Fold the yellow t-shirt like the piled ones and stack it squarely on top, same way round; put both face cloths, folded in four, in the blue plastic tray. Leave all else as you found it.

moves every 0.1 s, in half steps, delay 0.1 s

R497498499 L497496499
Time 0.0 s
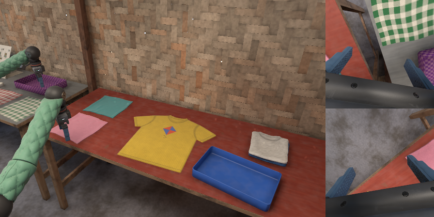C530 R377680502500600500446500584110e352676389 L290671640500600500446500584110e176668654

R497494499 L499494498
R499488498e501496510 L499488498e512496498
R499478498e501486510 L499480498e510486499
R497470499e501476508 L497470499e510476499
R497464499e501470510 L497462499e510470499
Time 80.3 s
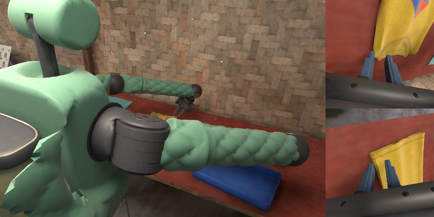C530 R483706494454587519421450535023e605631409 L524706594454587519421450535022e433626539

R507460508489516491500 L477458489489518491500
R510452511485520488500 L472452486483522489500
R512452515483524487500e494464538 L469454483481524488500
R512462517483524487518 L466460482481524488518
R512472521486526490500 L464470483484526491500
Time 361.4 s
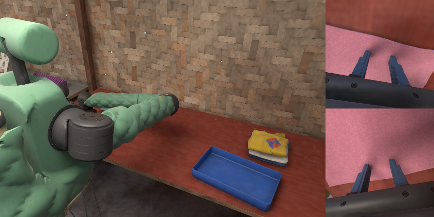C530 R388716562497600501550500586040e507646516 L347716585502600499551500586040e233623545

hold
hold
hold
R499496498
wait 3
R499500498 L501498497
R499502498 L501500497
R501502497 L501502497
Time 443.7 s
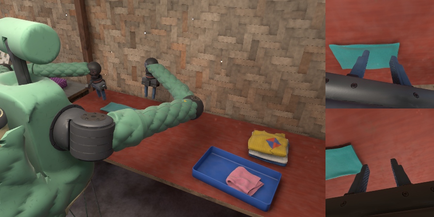C530 R478682610493599487587500450046e533641499 L402684610508599515427496568044e272627577

R416506550500498500500 L534506501499480496500
R413506547500498500500 L533506503499484498497
R412508545 L533504503499488498500e543508519
R410510546501500502500 L535504503499490498500
R410510546 L535506503501490497500
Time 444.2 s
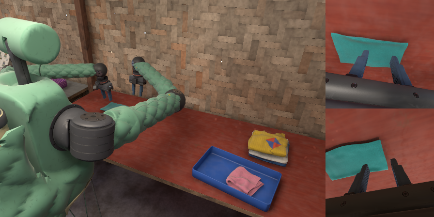C530 R455685624493599486587500451046e513639514 L410687612508599515417498556046e281630581

R410510546500500500500 L533506503501490497500
R413510543500500500500 L532506502499490498500
R429506533 L526504502
R452502521 L519502500500496500500
R477498508
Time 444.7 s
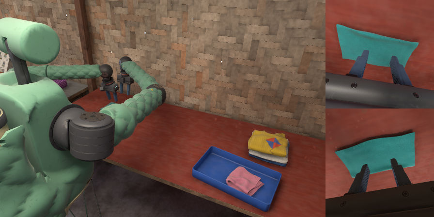C530 R434689636492599485587500451046e490638526 L418689613509598515413500550046e289632585

R492496501 L505496496
hold
hold
hold
hold
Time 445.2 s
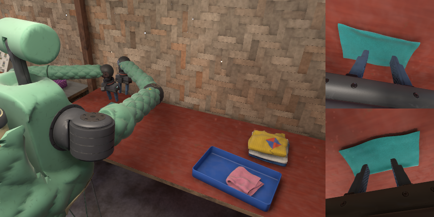C530 R432689636492599485587500451046e487637527 L419689613508598515413500549046e290632585

R502496495
hold
hold
hold
hold
R497510492 L503510501500498500500
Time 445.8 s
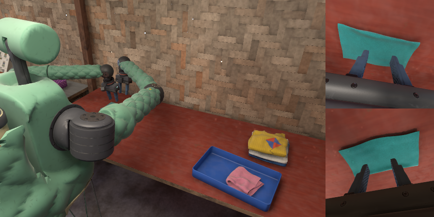C530 R432689636492599485587500451046e487637527 L419689613508598515413500549046e290632585

R496524489 L504524505
R493542486498498501500 L506540506500498500500
R492550484 L507548508500496500500
R491556486501496502500e470540500 L506554506e518524504
R497554491 L505556502502496499500
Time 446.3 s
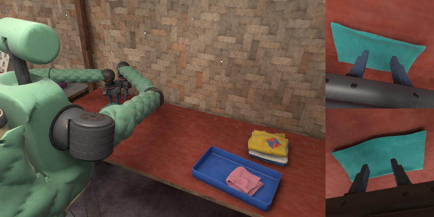C530 R430699634492598484588500452046e487642526 L420699615508599515412500547046e291636585

R497558491500498500500 L504556501
R500554494 L501554497
R499544496 L499544498
R501528497 L499528498
R501512497 L501512497
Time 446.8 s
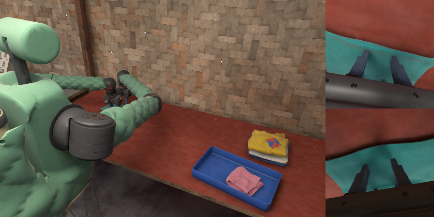C530 R430713633492598484589500453046e485650525 L420713616508598516411500546046e293641584

hold
hold
L499498498
R499500496 L499500498
R499502496
R501504496 L501500497
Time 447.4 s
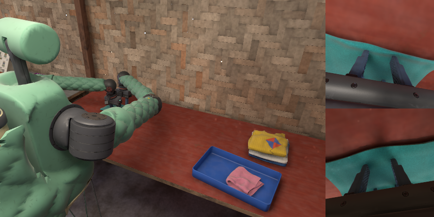C530 R430714633492598484589500453046e485651525 L420714616508598516411500546046e293643584

R501504496 L501500497
R501504496 L501502497
R501504496
R501504496
R501504496500500500494 L501502497500500500494
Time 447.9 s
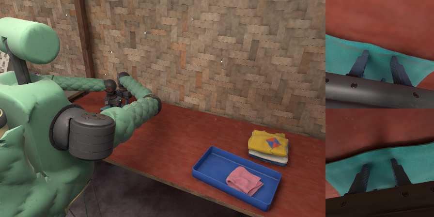C530 R430715633492598485589500454046e484651524 L421715616508598516411500546046e293643584

hold
hold
hold
R501502496500500500494 L499500498500500500494
hold
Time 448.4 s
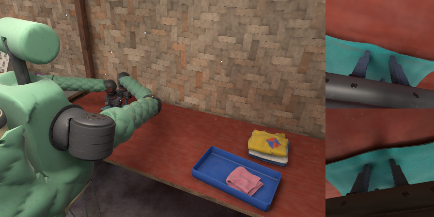C530 R430716633492599485589500454040e484651524 L421715616508598516411500546040e293643584

R501504496 L501502497
hold
R501502496498500501494 L499500498500500500495
hold
R499504496500500500494 L502502499500500500494
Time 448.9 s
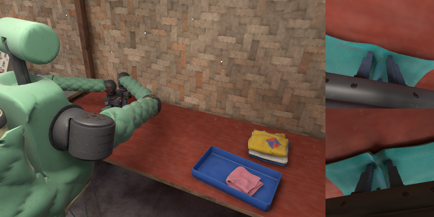C530 R430716633492598484589500454029e484651525 L420715616508598516411500546029e293643584

hold
L501502497
hold
R501502496500500500494 L501502497500500500493
hold
R501504496500500500492 L501502497500500500494
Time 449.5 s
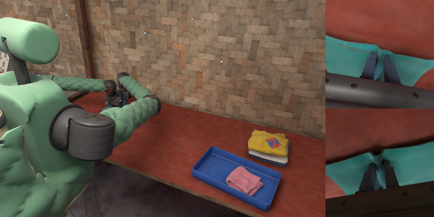C530 R430715633492598485589500454019e484651525 L421715616508598516411500546018e294643584

hold
R501504496500500500494 L501502497500500500495
hold
R501504496500500500494
R501504496500500500494
